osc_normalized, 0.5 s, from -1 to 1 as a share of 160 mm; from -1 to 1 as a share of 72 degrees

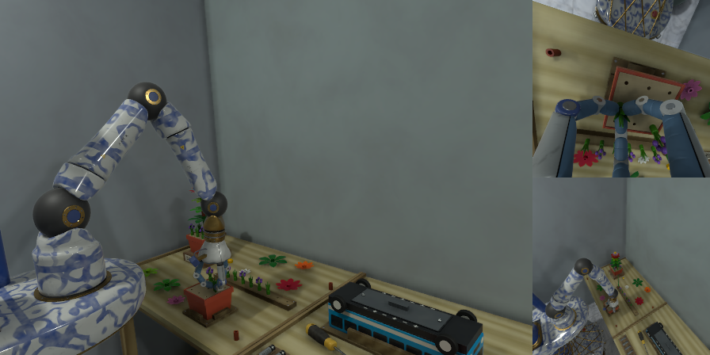R 417 -42 91, -5 6 -100, 26 96 5, 7, tips 0 -12 132, 10 5 133, -10 5 133. Base. Camera -190 -902 599, 69 70 -18, 70 -71 -6

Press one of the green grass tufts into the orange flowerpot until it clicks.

[-0.001, -0.001, -0.092, 0.000, 0.000, 0.000, 0.84, 0.000, 0.094, -0.082, -0.115, -0.066, -0.137, 0.112, -0.065, -0.133, 0.000, 0.000, 0.000]
